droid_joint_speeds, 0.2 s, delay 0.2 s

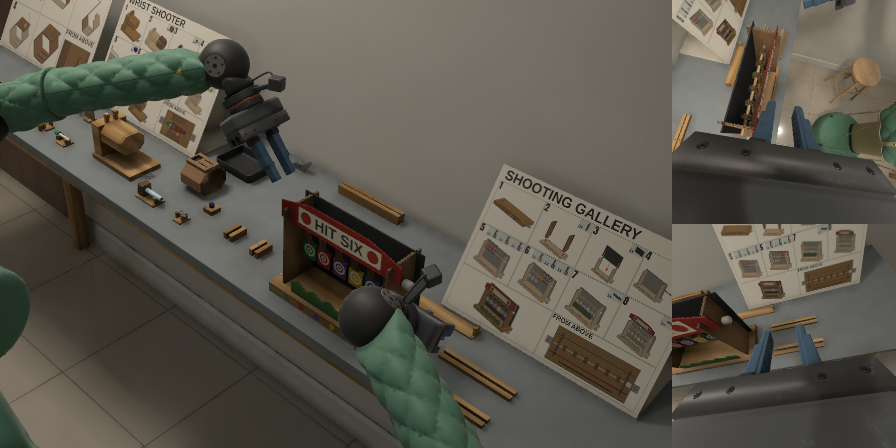R joints 92 71 -73 135 -127 81 67, 692 -326 209, 82 -4 -57, -5 -100 0, 32. L joints 105 43 -80 101 -53 71 -32, 734 45 308, -3 -67 -74, -100 5 -1, 24. Torso joints 463. Base. Camera -214 -821 1124, 64 50 -58, 64 -77 4

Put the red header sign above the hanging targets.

[0.00, 0.00, 0.00, 0.00, 0.00, 0.00, 0.00, 0.71, 0.01, 0.03, 0.02, 0.02, 0.02, 0.03, 0.01, 0.78, 0.000, 0.000, 0.000, 0.00]
